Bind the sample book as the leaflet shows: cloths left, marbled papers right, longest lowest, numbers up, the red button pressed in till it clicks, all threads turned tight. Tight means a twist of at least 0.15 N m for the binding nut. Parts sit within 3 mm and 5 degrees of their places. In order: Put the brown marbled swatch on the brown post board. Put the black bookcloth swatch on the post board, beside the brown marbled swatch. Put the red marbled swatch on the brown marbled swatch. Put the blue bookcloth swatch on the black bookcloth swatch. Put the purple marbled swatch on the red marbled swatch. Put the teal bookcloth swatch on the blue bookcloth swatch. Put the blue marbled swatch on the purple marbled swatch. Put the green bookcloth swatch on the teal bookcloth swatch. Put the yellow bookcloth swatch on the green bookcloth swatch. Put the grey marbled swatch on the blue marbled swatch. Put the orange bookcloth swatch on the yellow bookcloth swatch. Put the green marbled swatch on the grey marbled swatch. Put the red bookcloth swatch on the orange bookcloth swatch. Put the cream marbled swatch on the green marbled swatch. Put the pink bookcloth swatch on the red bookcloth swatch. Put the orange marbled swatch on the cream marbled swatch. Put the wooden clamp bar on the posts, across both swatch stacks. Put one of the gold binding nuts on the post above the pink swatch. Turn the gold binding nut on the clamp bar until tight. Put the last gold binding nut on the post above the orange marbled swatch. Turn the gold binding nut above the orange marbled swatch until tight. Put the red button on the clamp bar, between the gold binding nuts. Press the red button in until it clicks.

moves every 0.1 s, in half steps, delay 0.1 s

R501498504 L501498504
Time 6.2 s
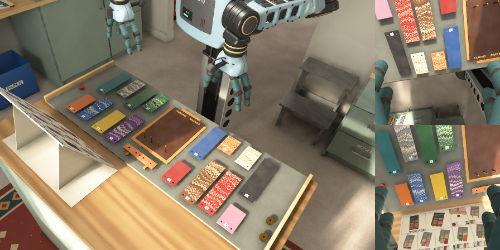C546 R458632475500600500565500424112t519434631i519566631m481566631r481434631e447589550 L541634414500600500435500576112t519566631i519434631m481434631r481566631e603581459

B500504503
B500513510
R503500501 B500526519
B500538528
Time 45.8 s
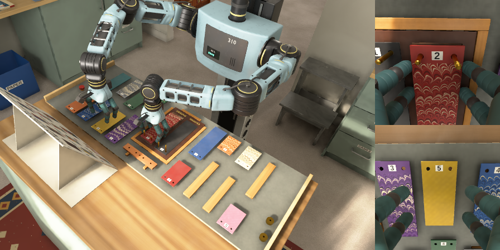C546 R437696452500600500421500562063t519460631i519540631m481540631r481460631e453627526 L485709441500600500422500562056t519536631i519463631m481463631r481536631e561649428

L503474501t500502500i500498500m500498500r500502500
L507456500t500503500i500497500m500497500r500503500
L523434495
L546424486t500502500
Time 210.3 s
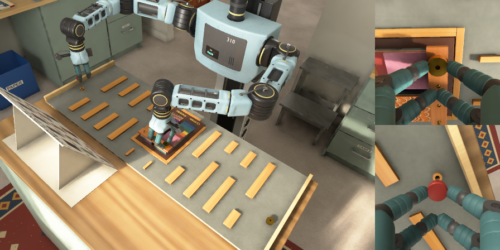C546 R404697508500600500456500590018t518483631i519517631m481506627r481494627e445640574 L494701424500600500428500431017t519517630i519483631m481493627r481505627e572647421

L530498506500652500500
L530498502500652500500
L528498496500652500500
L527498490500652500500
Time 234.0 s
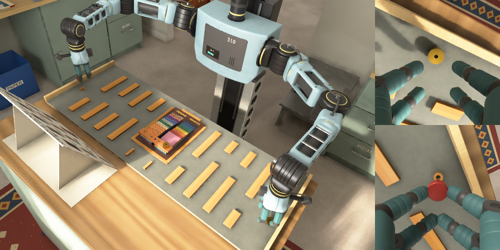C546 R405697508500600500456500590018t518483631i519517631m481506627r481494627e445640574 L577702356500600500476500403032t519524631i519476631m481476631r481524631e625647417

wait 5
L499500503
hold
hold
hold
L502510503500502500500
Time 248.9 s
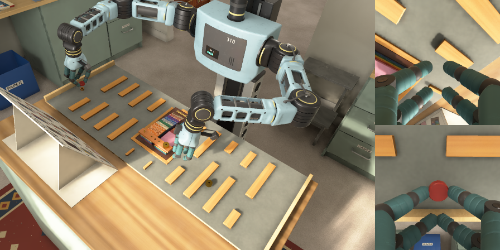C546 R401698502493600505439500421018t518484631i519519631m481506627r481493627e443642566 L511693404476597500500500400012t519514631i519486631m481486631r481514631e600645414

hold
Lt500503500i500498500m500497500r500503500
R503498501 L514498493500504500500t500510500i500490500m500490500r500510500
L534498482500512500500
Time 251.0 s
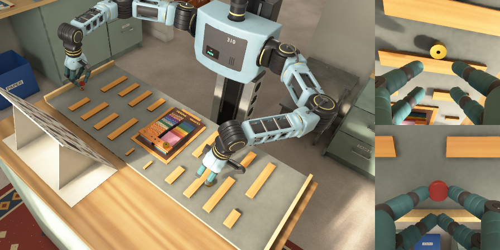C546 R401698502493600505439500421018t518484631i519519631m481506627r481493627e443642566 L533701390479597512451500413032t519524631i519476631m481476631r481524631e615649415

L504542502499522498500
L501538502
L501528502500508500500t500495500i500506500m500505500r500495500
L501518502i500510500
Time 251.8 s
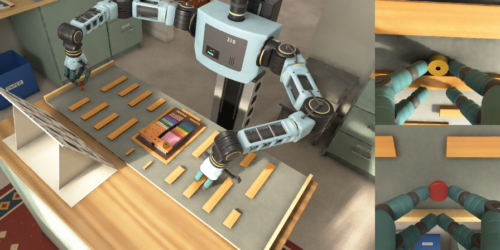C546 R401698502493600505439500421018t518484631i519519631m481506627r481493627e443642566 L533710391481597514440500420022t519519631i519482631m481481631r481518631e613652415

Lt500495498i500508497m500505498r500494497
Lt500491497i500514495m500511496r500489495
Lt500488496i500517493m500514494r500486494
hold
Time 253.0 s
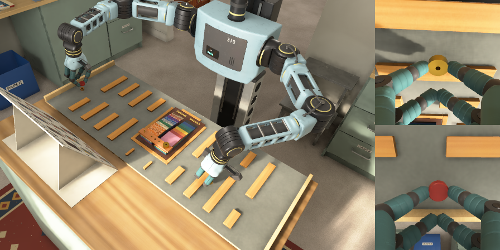C546 R401698502493600505439500421018t518484631i519519631m481506627r481493627e443642566 L533705391481597514440500420018t519518631i519483631m481493627r481506627e613651415

hold
L501478502
L498456504
L478436517500494500500
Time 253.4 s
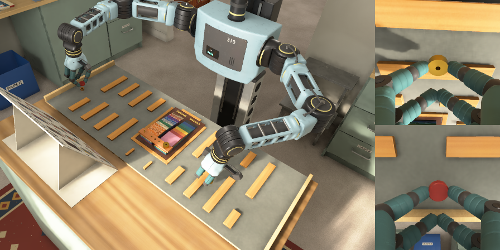C546 R401698502493600505439500421018t518484631i519519631m481506627r481493627e443642566 L533704391481597514440500420018t519518631i519483631m481493627r481506627e613651414

L453432533500486500500
L424450552500470500500e450476492
L403474564500452500500
L394490572500440500500
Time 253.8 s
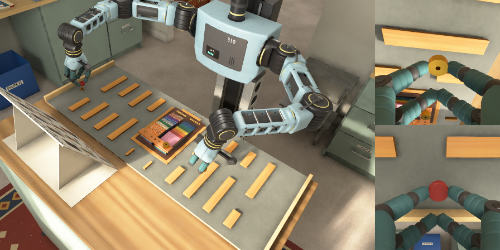C546 R401698502493600505439500421018t518484631i519519631m481506627r481493627e443641566 L524694396480597512449500414018t519518631i519483631m481493627r481506627e609647414

L389498575501434502500
L389498575499434503500
L389498575499432503500
L389498575499432503500
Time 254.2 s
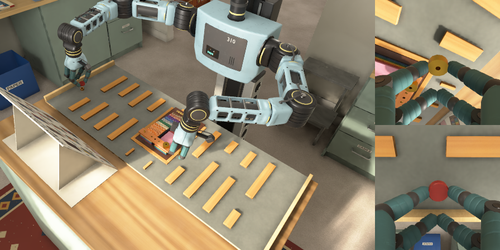C546 R401698502493600505439500421018t518484631i519519631m481506627r481493627e443641566 L506693408477597504484500401018t519518631i519483631m481493627r481506627e597645414

L389498575501432502500
L392498573501434502500
L399498569498434501500
L411500561498432501500
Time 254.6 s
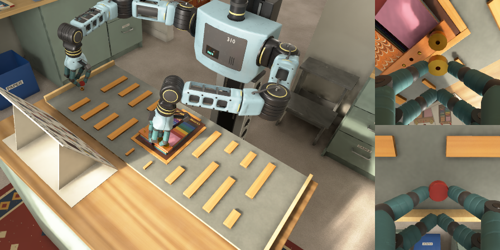C546 R401698502493600505439500421018t518484631i519519631m481506627r481493627e443641566 L487693420477597495523500403018t519518631i519483631m481493627r481506627e579644418

L425502554498432501500
L440506544499432503500
L453512533499436503500
L469516523499452503500
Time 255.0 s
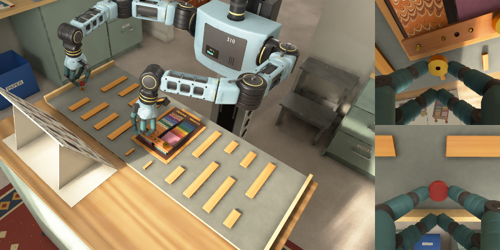C546 R401698502493600505439500421018t518484631i519519631m481506627r481493627e443641566 L474694429481597486558500419018t519518631i519483631m481493627r481506627e562642427

L483516514498472501500
L494510506498488501500
hold
hold
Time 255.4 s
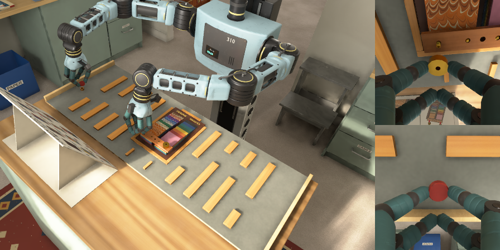C546 R401698502493600505439500421018t518484631i519519631m481506627r481493627e443641566 L470697431484597482572499430018t519518631i519483631m481493627r481506627e556643432

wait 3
L504500499
hold
hold
L504498499
Rt500510497i500481493
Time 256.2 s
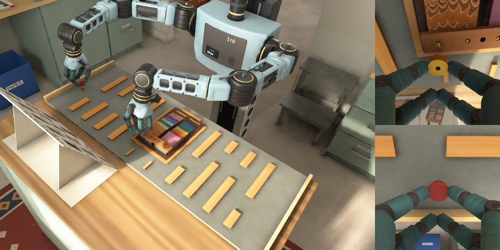C546 R401698502493600505439500421018t518484631i519519631m481506627r481493627e443641566 L471697431483597482572500430018t519518631i519483631m481493627r481506627e556643432

hold
hold
L512498511
L520498520
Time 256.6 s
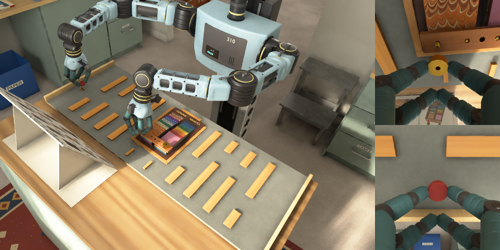C546 R401698502493600505439500421018t518483631i519518631m481506627r481493627e443641566 L471697431483597482572500430018t519518631i519483631m481493627r481506627e557643432

L521498522
L518498517
L511500510
L506504506
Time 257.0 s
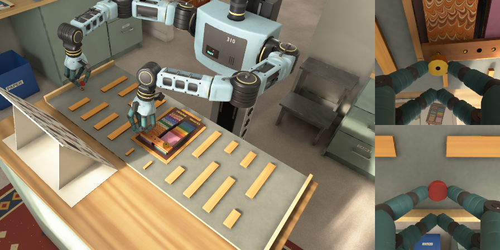C546 R401698502493600505439500421018t518483631i519518631m481506627r481493627e443641566 L474697434483597482572500430018t519518631i519483631m481493627r481506627e558643430

L504508502
L503510501
L504510499
L504510499
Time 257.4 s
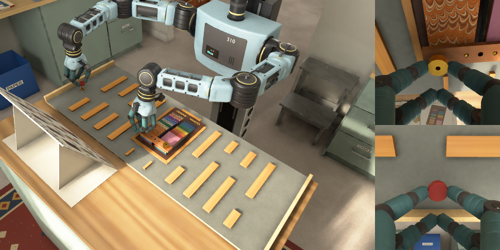C546 R401698502493600505439500421018t518483631i519518631m481506627r481493627e443641566 L474698435483597482572500430018t519518631i519483631m481493627r481506627e559643430

hold
L503504501
hold
hold
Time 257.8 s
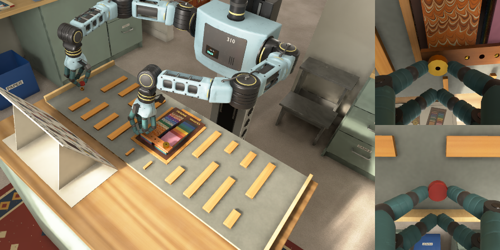C546 R401698502493600505439500421018t518483631i519518631m481506627r481493627e443641566 L474700434483597482572500430018t519518631i519483631m481493627r481506627e559644430

hold
Lt500495499i500509497m500502499r500498499
Lt500500499i500501500m500499500r500499500
Lt500502500i500498500m500498500r500502500
Lt500504500i500496500m500496500r500504500
hold
Lt500502500
Lt500499500m500493502r500508502
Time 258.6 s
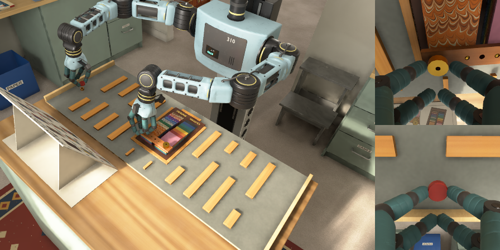C546 R401698502493600505439500421018t518483631i519518631m481506627r481493627e443641566 L474700434483597482572500430026t519522631i519479631m481490627r481509627e559644430

Lt500499500i500499500m500492503r500510503
L504498499502496499500m500492503r500510503
L506500498503492498500m500494502
L506500498508484495500t500501500
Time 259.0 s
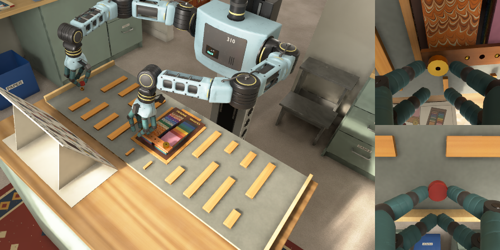C546 R401698502493600505439500421018t518483631i519518631m481506627r481493627e443641566 L474700434484597482572500430027t519521631i519478631m481482630r481518629e559644430

L507502496511476491500r500502501
L507502496514468488500
L506502494517466489500
L505502497518466491500
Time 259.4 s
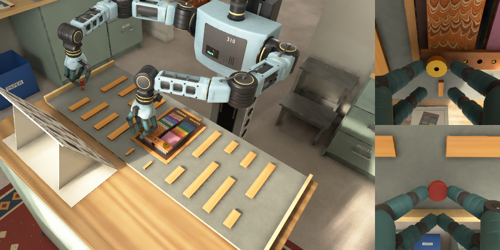C546 R401698502493600505439500421018t518483631i519518631m481506627r481493627e443641566 L475700434490599486580500440028t519522631i519478631m481479631r481521631e556645432

L505500497518466491500
L505500497516468492500
L505500497514474493500
L505500497509482496500
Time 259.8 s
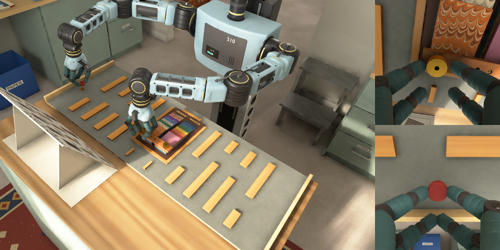C546 R401698502493600505439500421018t518483631i519518631m481506627r481493627e443641566 L475700433498600495590500457028t519522631i519478631m481479631r481522631e553646435

L504500499506490498500
hold
hold
hold
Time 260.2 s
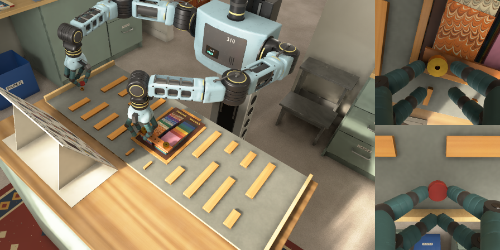C546 R401698502493600505439500421018t518483631i519518631m481506627r481493627e443641566 L475701433500600500593500464028t519522631i519478631m481479631r481522631e552646437

L503498501500506500500t500496500i500505499m500504500r500496500
L503498501500512500500i500505499
L501498502498516501500t500496500i500505500r500496500
L501498502498518501500t500496500i500504500m500504500r500496500
